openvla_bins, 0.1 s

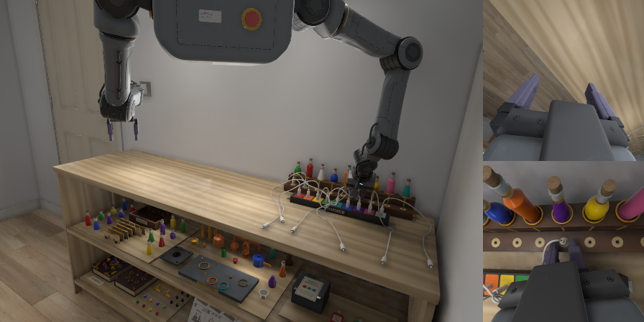R 454 130 1134, 19 63 75, 93 13 -35, 23. L -519 -104 1285, -3 96 28, 98 -3 21, 94. Base. Camera 479, 3 -96 -28

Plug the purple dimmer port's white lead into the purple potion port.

127 121 122 115 125 131 63 128 128 128 128 128 128 255 128 128 128
